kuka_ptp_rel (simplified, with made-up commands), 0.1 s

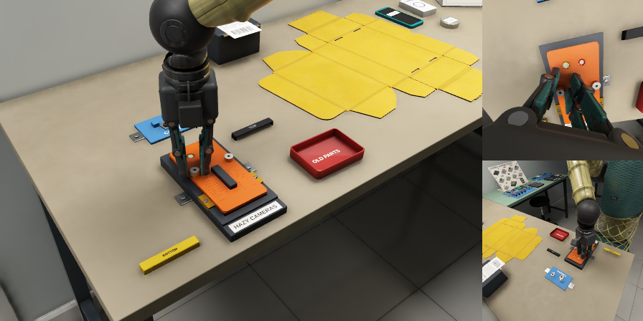R joints 131 0 39 89 -36 -55 72, 755 109 50, 0 0 -100, -35 -94 0, 21. Torso joints 470. Base. Camera 205 328 536, 67 -37 -64, -48 -88 1

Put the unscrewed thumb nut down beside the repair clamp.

PTP_REL {A1 0.19, A2 -0.15, A3 -0.38, A4 -0.06, A5 0.83, A6 -0.01, A7 1.84}
